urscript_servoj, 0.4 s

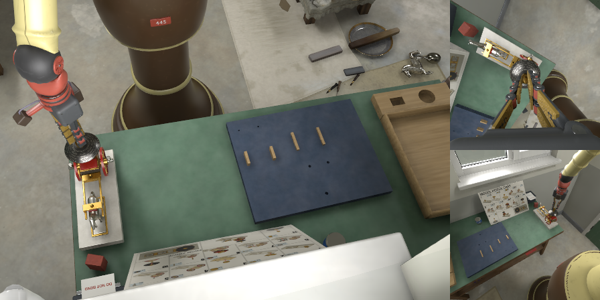R joints 27 27 39 81 0 33 -147, 557 -269 208, 0 0 -100, -87 -49 0, 12. Torso joints 405. Camera 1151 -96 1126, -46 16 -88, 26 97 4
servoj([0.4737, 0.4697, 0.6785, 1.4084, 0.0019, 0.5775, -2.5592])
rq_move(232)
set_torso([0.405])

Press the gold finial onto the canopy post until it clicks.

servoj([0.4731, 0.4866, 0.6809, 1.3981, 0.0012, 0.5699, -2.5580])
rq_move(255)
